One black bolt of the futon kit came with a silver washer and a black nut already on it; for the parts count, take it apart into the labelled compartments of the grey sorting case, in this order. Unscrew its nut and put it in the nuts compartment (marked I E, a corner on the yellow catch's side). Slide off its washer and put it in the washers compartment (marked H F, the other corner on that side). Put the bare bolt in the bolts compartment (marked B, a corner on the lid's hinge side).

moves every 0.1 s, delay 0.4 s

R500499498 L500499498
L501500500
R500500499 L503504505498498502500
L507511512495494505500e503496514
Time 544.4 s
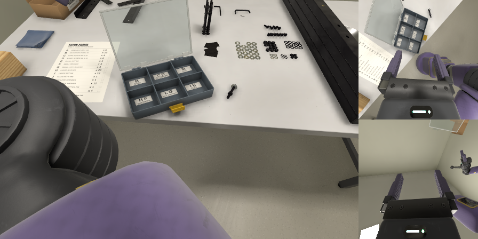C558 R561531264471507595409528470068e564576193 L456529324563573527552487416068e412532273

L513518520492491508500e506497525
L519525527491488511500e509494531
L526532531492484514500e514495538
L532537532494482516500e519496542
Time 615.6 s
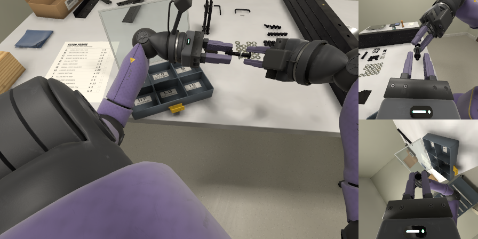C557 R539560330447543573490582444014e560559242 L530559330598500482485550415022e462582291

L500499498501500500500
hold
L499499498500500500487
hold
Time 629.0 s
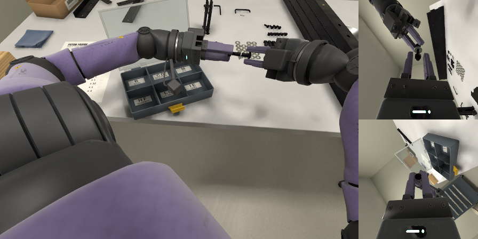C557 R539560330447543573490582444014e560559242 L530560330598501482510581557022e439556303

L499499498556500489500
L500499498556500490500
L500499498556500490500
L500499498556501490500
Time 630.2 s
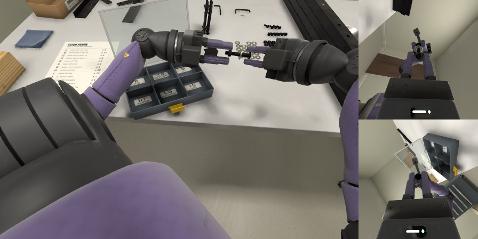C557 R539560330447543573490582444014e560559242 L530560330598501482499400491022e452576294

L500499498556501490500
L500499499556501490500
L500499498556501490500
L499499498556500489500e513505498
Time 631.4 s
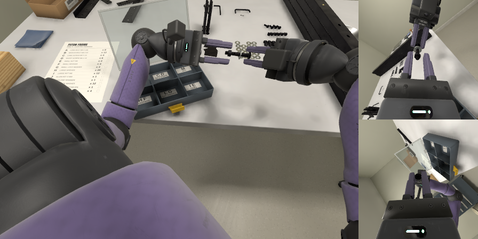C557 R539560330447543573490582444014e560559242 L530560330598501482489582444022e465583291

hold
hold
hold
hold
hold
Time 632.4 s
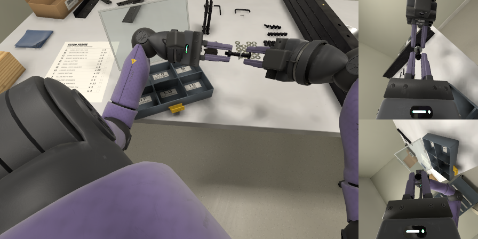C557 R539560330446543573490582444014e560559242 L530560330598501482489582444012e464583291

L499499498449500509500e498498503
L499499498445500510500
L500499498445499510500
L500499498445499510500
L499499498445500510500
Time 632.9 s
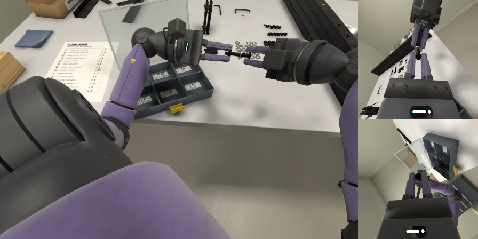C557 R539560330446543572490582444014e560559242 L530559330598501482484546413012e463582291

L499500498445500510500
L499500498445500511500
L500499498445500511500e493494505
L500499498445500511500
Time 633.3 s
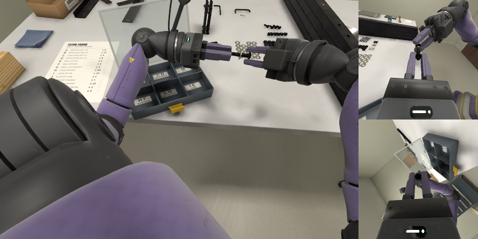C557 R539560330446543572490582444014e560559242 L530559330598500482483463409012e459580292

L499499498445500511500
L499499498445499511500
L499499498445499510500
L499499498445500510500
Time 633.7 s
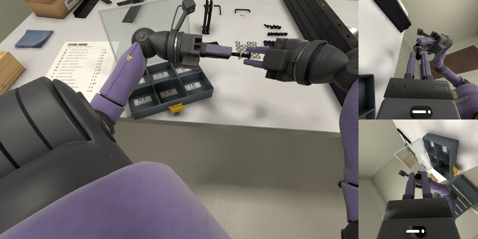C557 R539560330446543573490582444014e560559242 L530559330598501482495405468012e455578294

L500499498445500511500
L500499498445500511500
L499500497445500510500e493488507
L499499498445500510500
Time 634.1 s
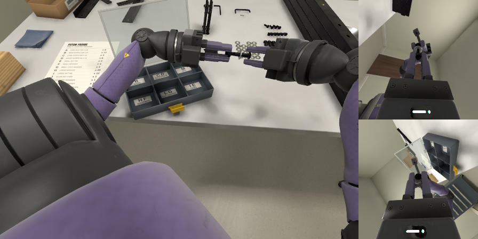C557 R539560330446543573490582444014e560559242 L530559330598500483507409541012e449574296

L499499498446501510500
L499499498445501510500
L499499498445500511500
L499499497445500511500
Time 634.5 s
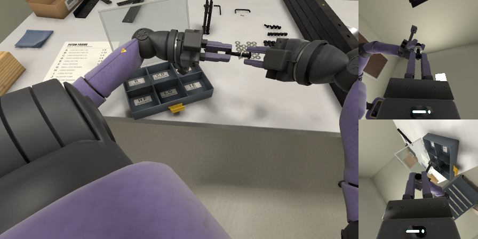C557 R539560330447543573490582444014e560559242 L530560330599500483517483597012e444568298

L499499497445500510500e497484509
L500499498460500507500
L500499498483501503500
hold
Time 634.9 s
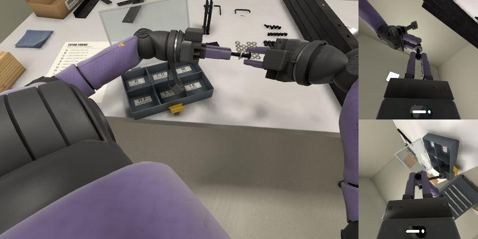C557 R539560330447543573490582444014e560559242 L530560330598501483514555582012e440559302

hold
L499499498501500500510
hold
hold
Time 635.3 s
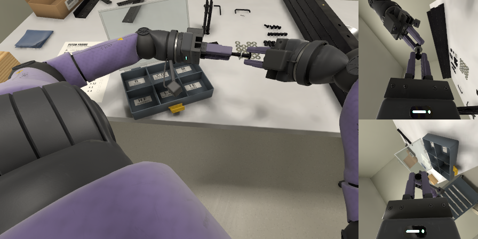C557 R539560330447543573490582444014e560559242 L530560330598500482508588548012e439556303

hold
hold
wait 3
L499499498505500499500
L499499497526500496500
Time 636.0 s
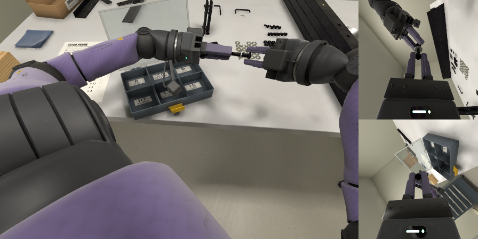C557 R539560330447543573490582444014e560559242 L530560330598500482508587548022e439556303

L499498497547500492500
L499498498555501490500
L500499499555501489500
L500500498555500489500e513521493
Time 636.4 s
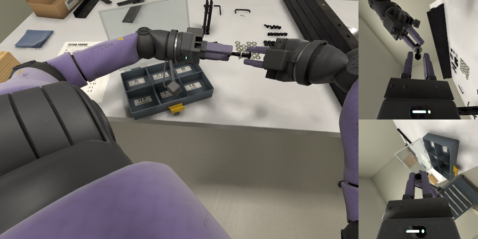C557 R539560330446543573490582444014e560559242 L530560330598501482511577562022e440558302

L499499498556500490500
L499499498556500490500
L500499498556500490500
L500499498556500490500
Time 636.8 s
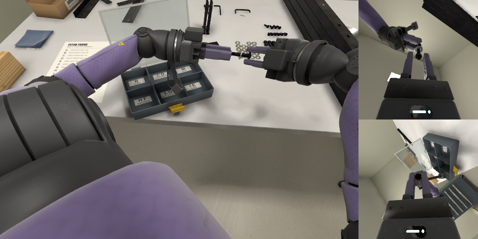C557 R539560330447543573490582444014e560559242 L530560330598500482518514597022e443566299

L500499498556501490500e517514495
L500499498556501490500
L500499499556500489500
L500499499556500489500
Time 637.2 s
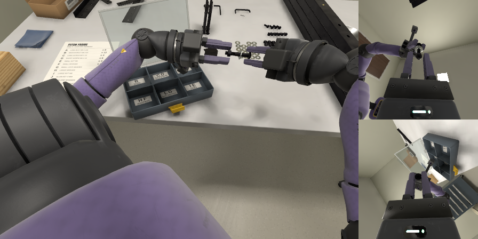C557 R539560330447543573490582444014e560559242 L530560330598501482512425565022e448572296

L500499498555501490500
L499499498555501490500
L499499499556500489500
L500499498556500489500
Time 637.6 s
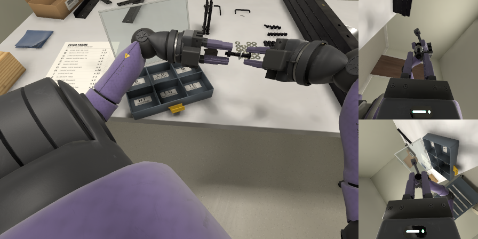C557 R539560330447543573490582444014e560559242 L530560330598501482498401485022e454578294

L500499498556501490500
L500499498556501490500
L500499499556500489500e514505499
L500499499556500490500
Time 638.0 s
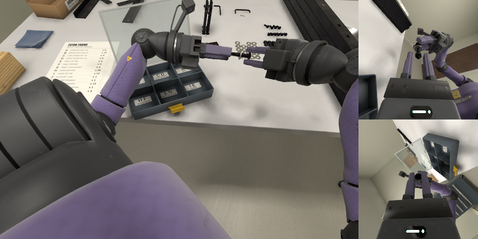C557 R539560330447543573490582444014e560559242 L530560330598501482485448416022e458580292

L500498498556501490500
L500499498556501490500
L500499498551501491500
L500499498530500494500
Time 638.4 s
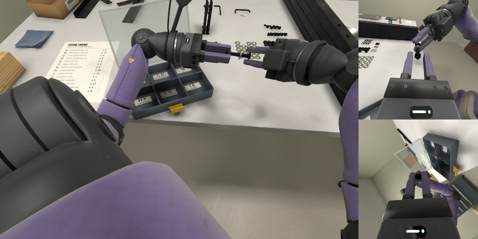C557 R539560330447543573490582444014e560559242 L530560330598501483483531407022e463582291

L499499499510500498500
L499499499
hold
L500499498
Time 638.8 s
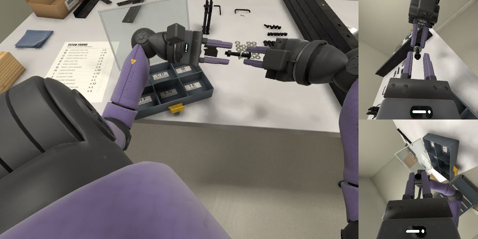C557 R539560330447543573490582444014e560559242 L530560330598501482489584447022e465583291

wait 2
L501499499
hold
L500499498
hold
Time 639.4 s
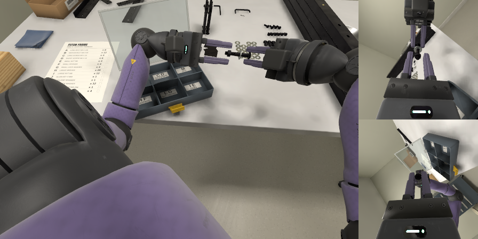C557 R539560330447543573490582444014e560559242 L530560330598501482490586450022e465583291

L499499498500500500487
hold
L500499499
hold
hold
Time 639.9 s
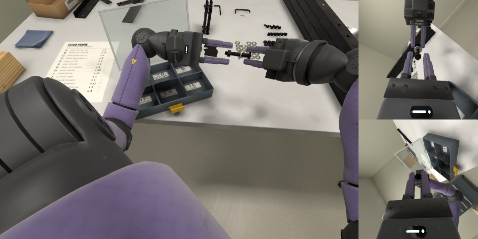C557 R539560330447543573490582444014e560559242 L530560330598501482490586449018e465583291

hold
L500499498500500500490
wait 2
L500499498485500503500
L500499498462500507500e500499502
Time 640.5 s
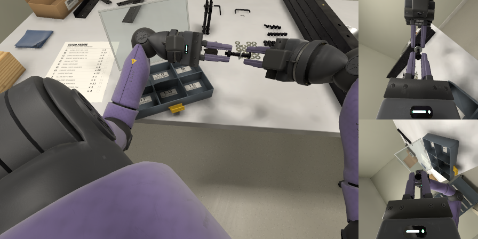C557 R539560330447543573490582444014e560559242 L530560330598501482490586449012e465583291

L500499499449499509500
L500499499446499510500
L500500498445499510500
L500500498444499511500
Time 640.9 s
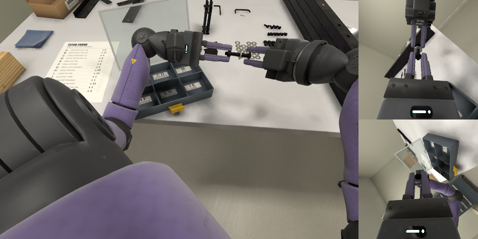C557 R539560330447543573490582444014e560559242 L530560330598501482487575435012e464583291

L500499498444500511500
L500499498445500510500
L500500498445499511500e494496504
L500500498445500511500
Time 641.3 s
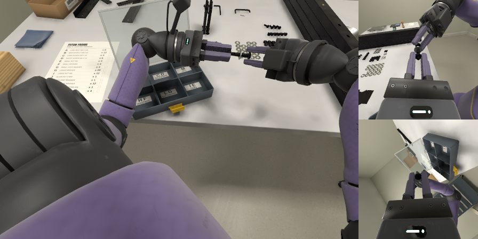C557 R539560330446543572490582444014e560559242 L530560330598500482482500402012e461581292

L500499498445500511500
L500499498445500511500
L499499498444500511500
L500500498444499511500
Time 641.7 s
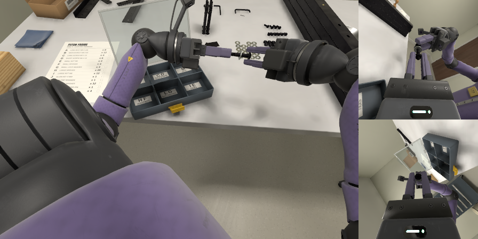C557 R539560330446543573490582444014e560559242 L530560330598500482489424437012e457579293

L500500498445500511500
L500499498445500511500e492490507
L500499498445500511500
L500499498445500511500
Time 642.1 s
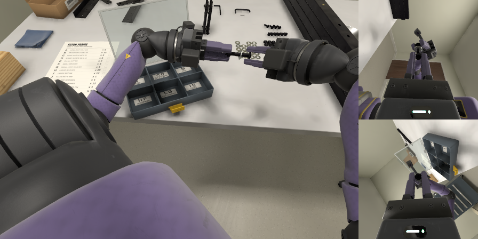C557 R539560330446543573490582444014e560559242 L530559330598500482503401517012e451576295

L499499498445500511500
L499499498445500510500
L500499498445500510500
L500499498445500511500
